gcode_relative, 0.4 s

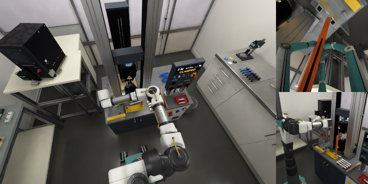R 656 135 276, 42 7 -91, -16 99 0, 10, tips 0 -23 199, 4 4 197, -4 4 198. Base. Head -15 57. Camera 53 -20 1244, 52 -14 -84, -26 -97 0

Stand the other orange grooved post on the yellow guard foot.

G91 G1 X-12.6 Y-41.6 Z2.9 A0.2 B-0.2 C16.0 S29.5
M100 (middle) -1.2 -0.3 0.0
